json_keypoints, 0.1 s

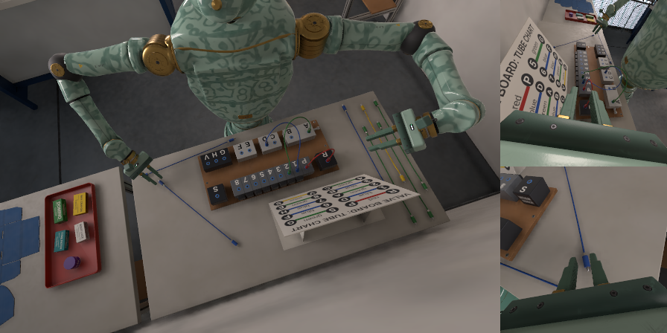R 359 -407 860, 47 49 -73, 71 -71 -2, 24. L 408 381 1129, 0 -81 -59, -100 0 0, 24. Base. Camera 678 36 1801, -33 -4 -94, 9 99 -7
{"right": {"points": [303.1, -465.9, 947.8, 343.9, -391.4, 860.3, 374.9, -422.3, 859.5]}, "left": {"points": [407.4, 478.4, 1199.6, 385.9, 381.2, 1129.1, 429.6, 381.3, 1129.2]}, "base": [0.0, 0.0, 0.000]}

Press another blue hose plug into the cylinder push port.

{"right": {"points": [315.4, -454.9, 959.3, 348.0, -372.9, 875.0, 379.9, -402.4, 870.0]}, "left": {"points": [421.6, 447.1, 1212.8, 403.4, 359.8, 1129.7, 447.0, 359.1, 1132.3]}, "base": [0.0, 0.2, 0.000]}
